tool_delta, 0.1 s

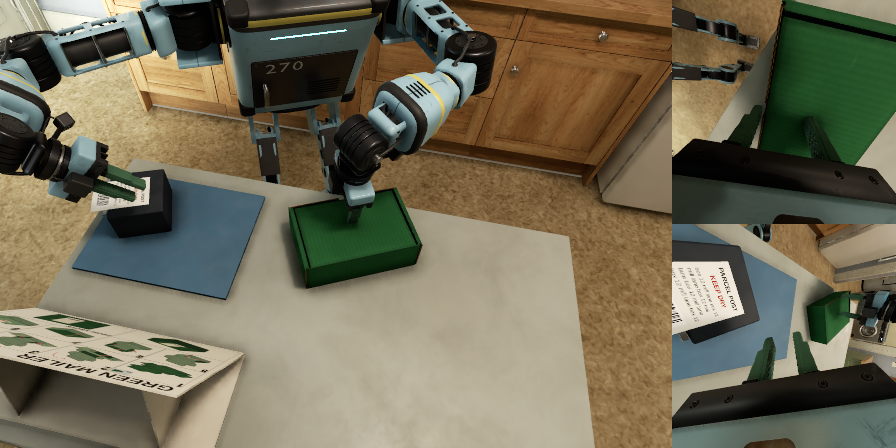R -352 650 544, 67 72 19, 69 -70 20, 26. L 51 732 586, -4 99 16, 26 16 -95, 60. Base. Camera 1714, 3 81 59, 100 -3 0

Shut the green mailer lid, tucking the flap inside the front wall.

R528449481489500500500 L500500505502500500500 B500500500
